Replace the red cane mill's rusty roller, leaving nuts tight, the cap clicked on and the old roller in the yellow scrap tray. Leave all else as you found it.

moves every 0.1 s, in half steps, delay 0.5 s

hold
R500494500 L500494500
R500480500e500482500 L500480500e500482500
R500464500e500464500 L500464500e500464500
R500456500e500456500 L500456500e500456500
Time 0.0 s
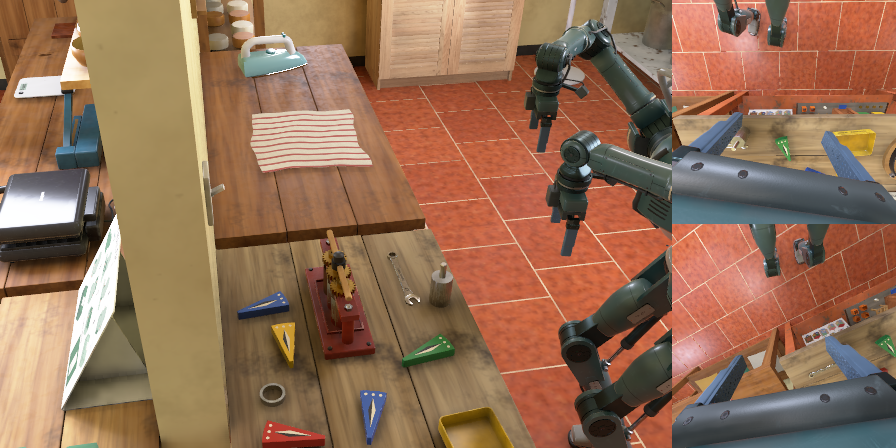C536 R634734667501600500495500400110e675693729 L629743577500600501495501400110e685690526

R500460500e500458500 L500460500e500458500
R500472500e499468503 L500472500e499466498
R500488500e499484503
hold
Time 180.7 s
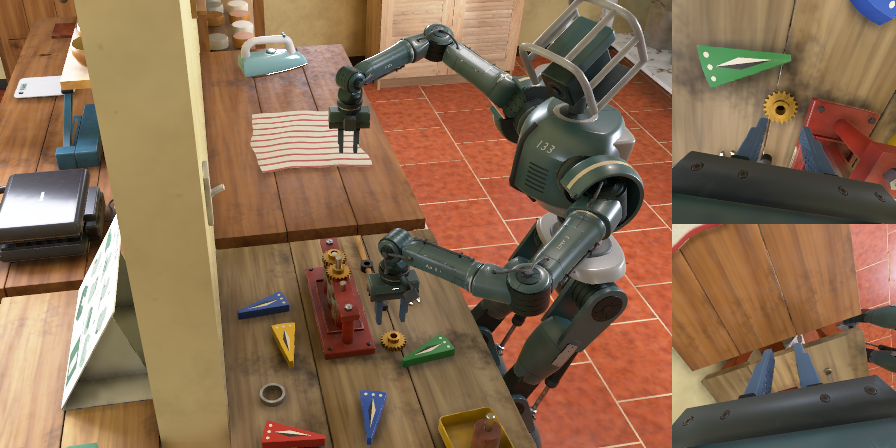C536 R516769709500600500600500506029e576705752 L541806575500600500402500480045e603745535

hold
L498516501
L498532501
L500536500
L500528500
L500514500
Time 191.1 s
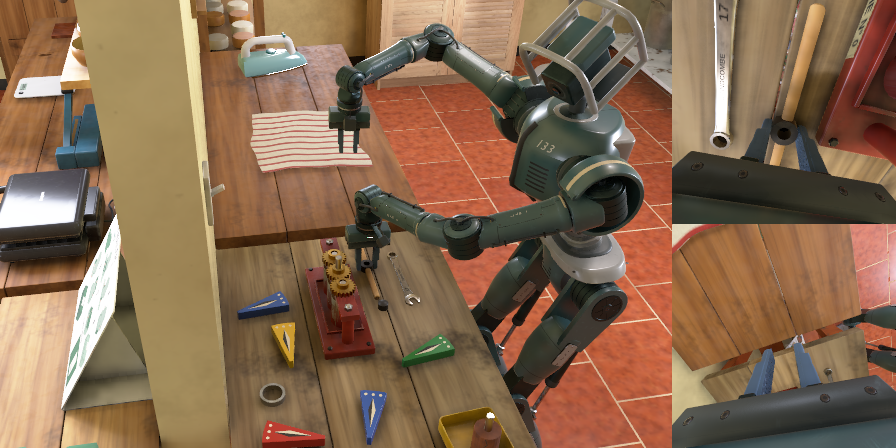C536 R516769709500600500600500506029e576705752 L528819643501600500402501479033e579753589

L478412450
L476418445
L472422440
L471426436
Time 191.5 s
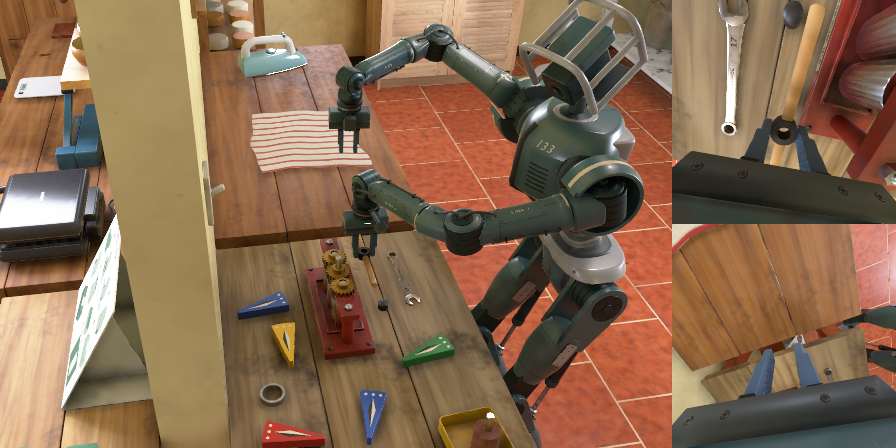C536 R516769709500600500600500506029e576705752 L525802637500600500402500480033e578746584

L471426436
L470430434498500501500
L470448434
L471476436
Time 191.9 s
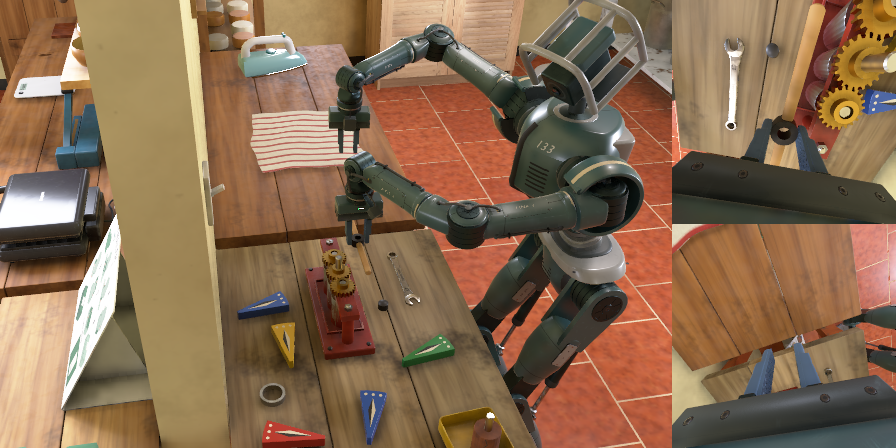C536 R516769709500600500600500506029e576705752 L521784626500600501402500480033e577737577

L474508445
L481530458e500506494
L489534476e502508493
L497524491
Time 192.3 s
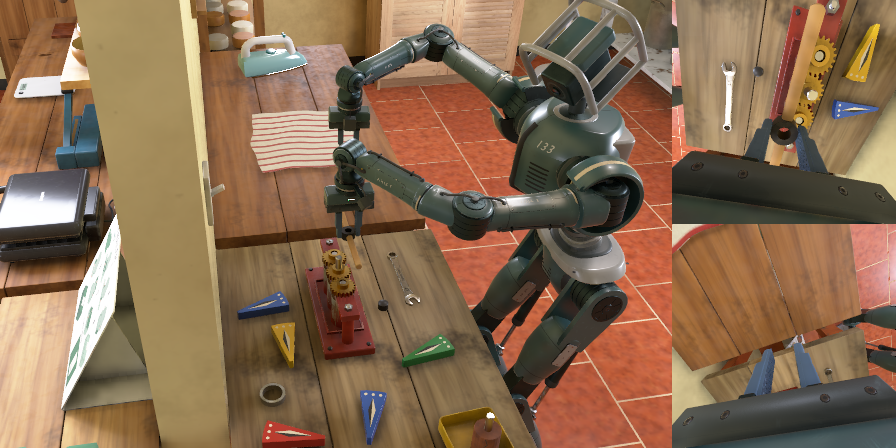C536 R516769709500600500600500506029e576705752 L514769612500600500402500480033e578728574

L499512498
L500504500
hold
hold
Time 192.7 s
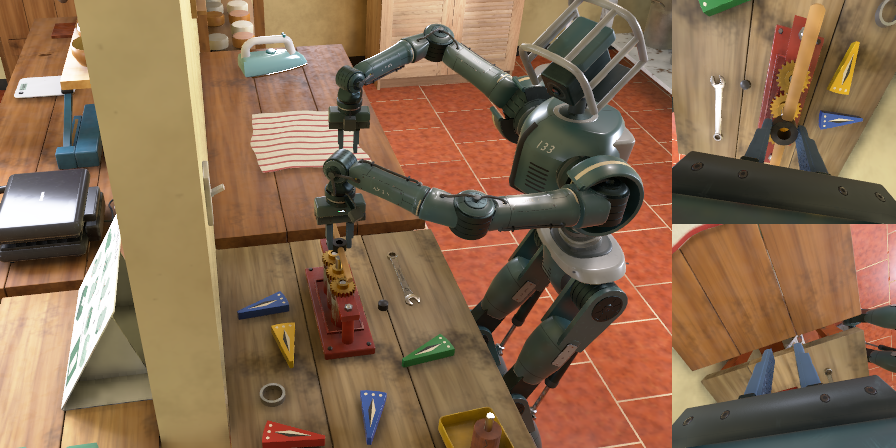C536 R516769709500600500600500506029e576705752 L509771601500600500402500480033e578727573

hold
L503500501
L503502501
L503506501
L500512500
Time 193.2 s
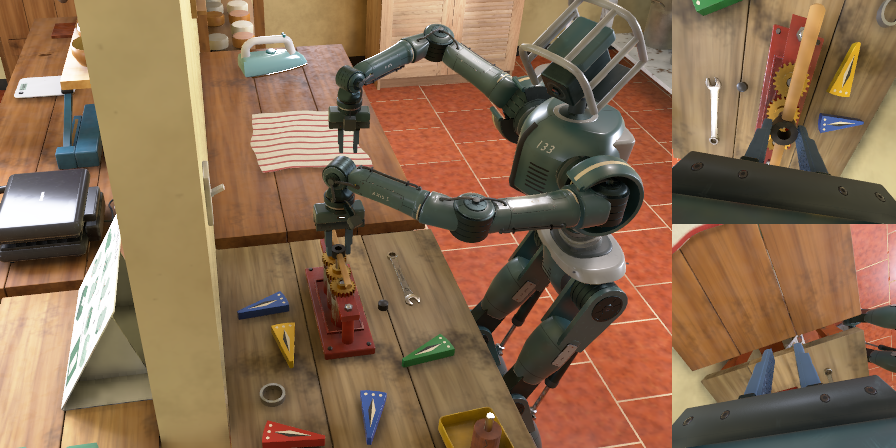C536 R516769709500600500600500506029e576705752 L509774600500600500402500480033e578728572

L500514500
L500512500
L500506500
L500502500
hold
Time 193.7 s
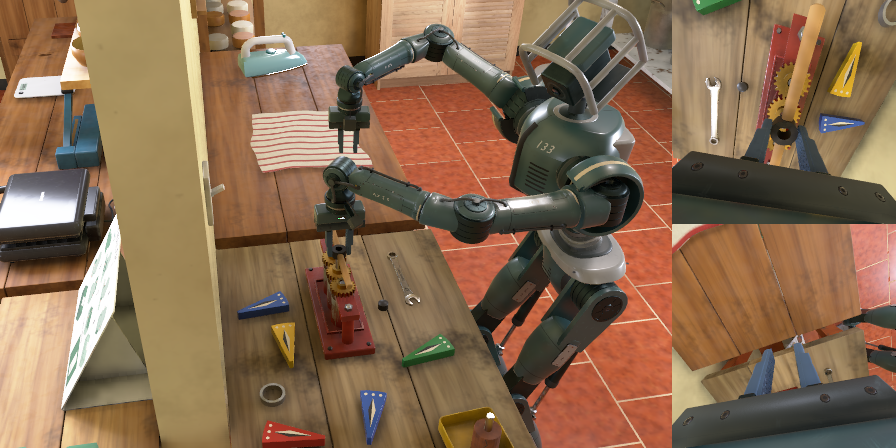C536 R516769709500600500600500506029e576705752 L510775601500600500402500480033e578729572

hold
L500512500
L502524499
L502528499
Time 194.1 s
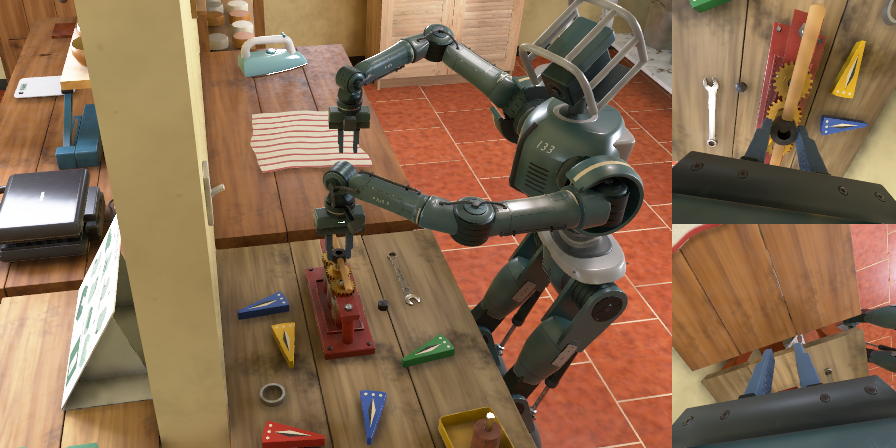C536 R516769709500600500600500506029e576705752 L509777601500600500402500480033e578730572

L500522500
L500512500
hold
hold
L501502502499500498517
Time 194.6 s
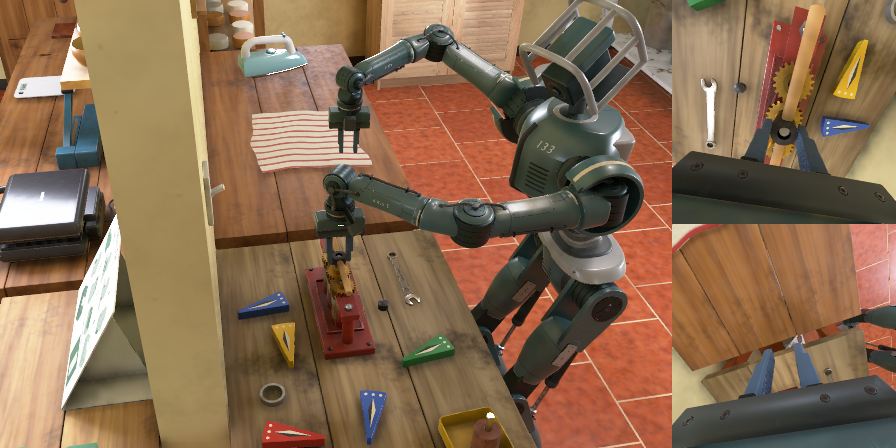C536 R516769709500600500600500506029e576705752 L510780601500600500402500480033e578732571

hold
L500502500
hold
hold
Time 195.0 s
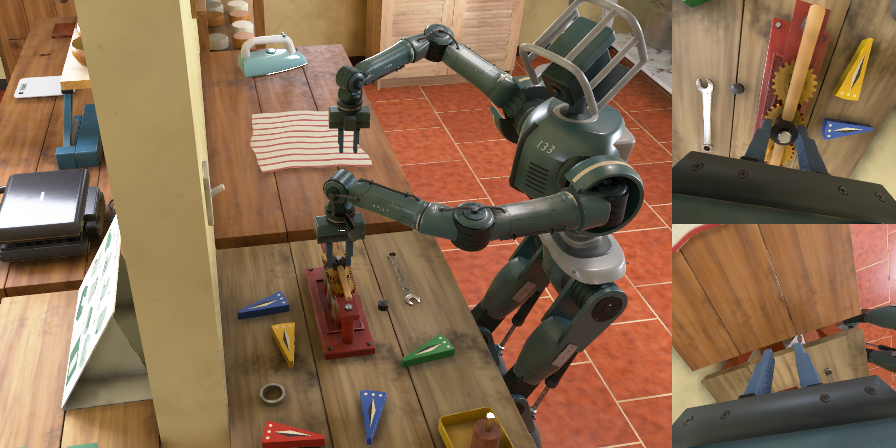C536 R516769709500600500600500506029e576705752 L509783601500600500402500480033e579733571

hold
L500488500
L500464500
L507452502
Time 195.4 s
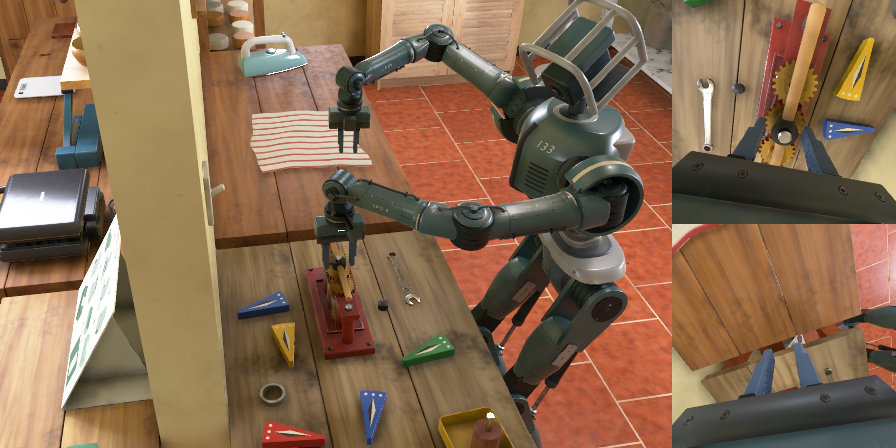C536 R516769709500600500600500506029e576705752 L510783601501600500402500480050e578733572

L518460504
L541476507500500500492
L569490510e525504432
L582510511e532516427
L581532512502500499500e529526439
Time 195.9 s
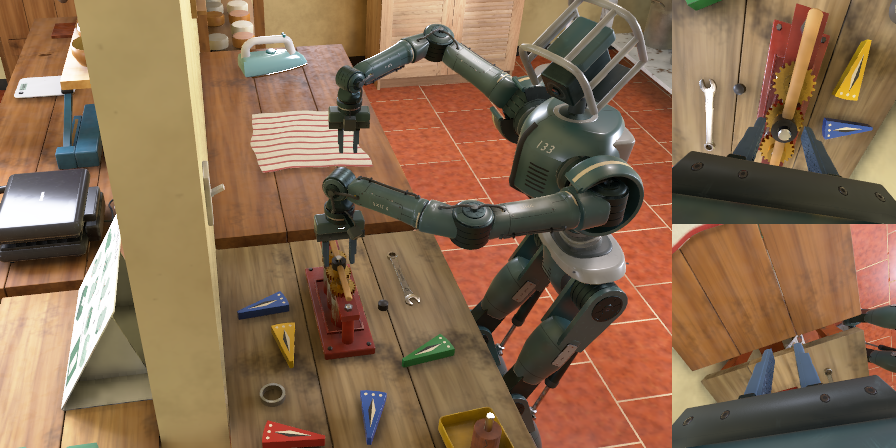C536 R516769709500600500600500506029e576705752 L510780600501600500402501480050e578732572

L565556509e525534455
L549576506
L538590506
L534594505
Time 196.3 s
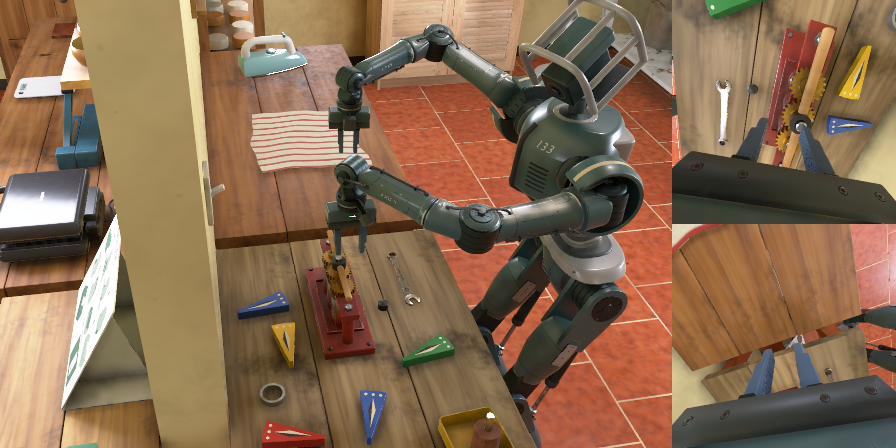C536 R516769709500600500600500506029e576705752 L518774602500600499402500480042e581730563

L525594504500502500500
L511588502
L503574501
L500550500
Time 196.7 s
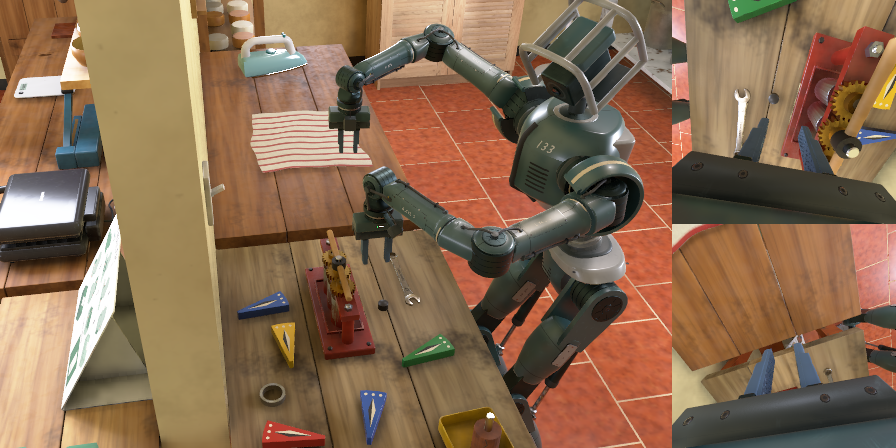C536 R516769709500600500600500506029e576705752 L533785604500600500402500480042e587737552

L500528500
L500512500
hold
hold
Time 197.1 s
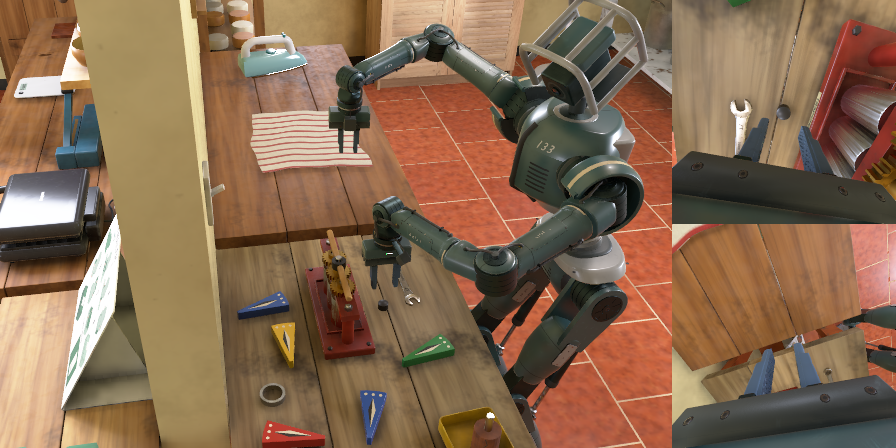C536 R516769709500600500600500506029e576705752 L538805605500600500402500480042e590748551

hold
hold
L500516500
L500532500e499508504
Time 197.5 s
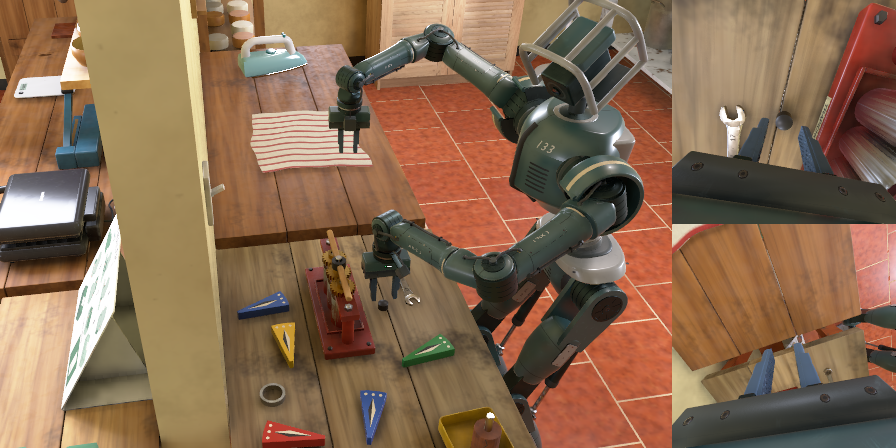C536 R516769709500600500600500506029e576705752 L538812605500600500402500480042e590751552

L500536500
L497526499
L500514500
hold
hold
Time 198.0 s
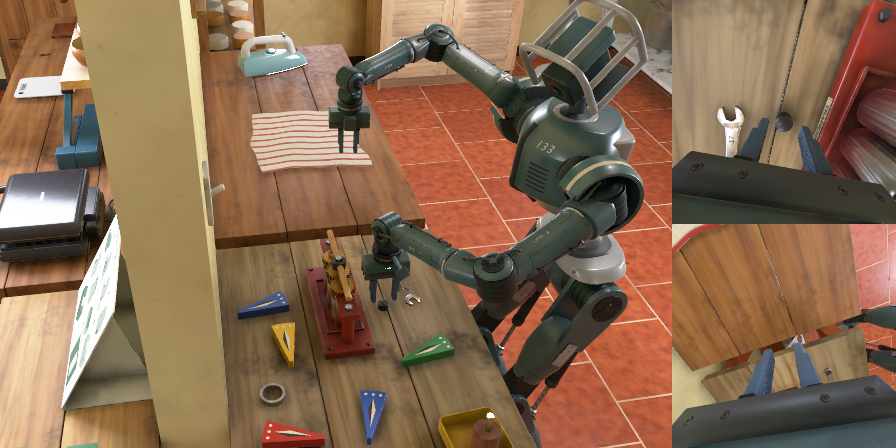C536 R516769709500600500600500506029e576705752 L538814605500600500402500480042e590752552

L500500500500500500460
L500500500500500500460
L500500500500500500462
hold
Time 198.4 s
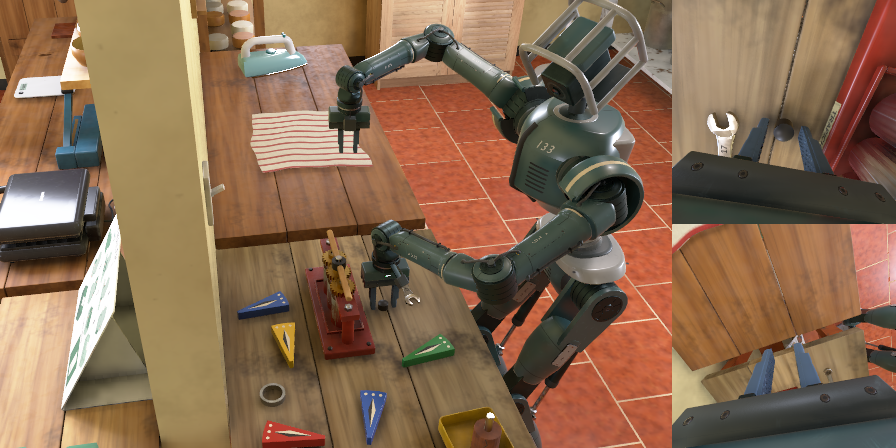C536 R516769709500600500600500506029e576705752 L538819605500600500402500480042e591754553

hold
hold
hold
hold
L500472500
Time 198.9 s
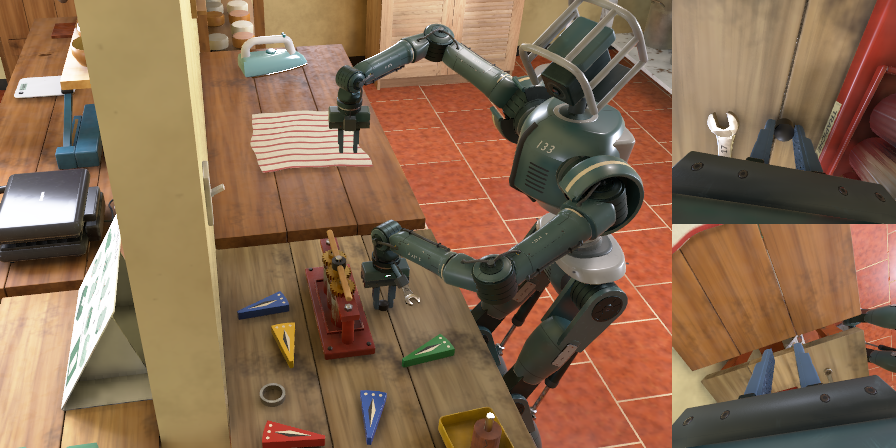C536 R516769709500600500600500506029e576705752 L538819605500600500402500480025e591754553

L498442501
L496418499
L493406498
L480400497
L464402494e481446513
L456404494
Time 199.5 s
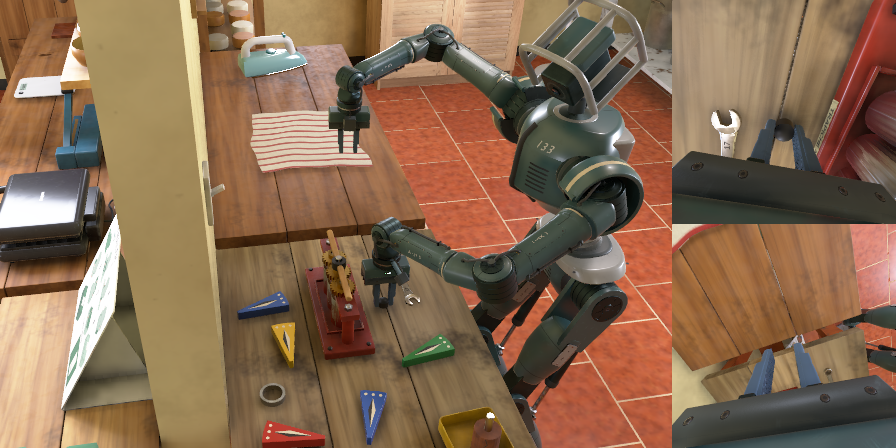C536 R516769709500600500600500506029e576705752 L537815605500600500402500480025e590753552

L456404494
L455404493
L453408493
L444434492
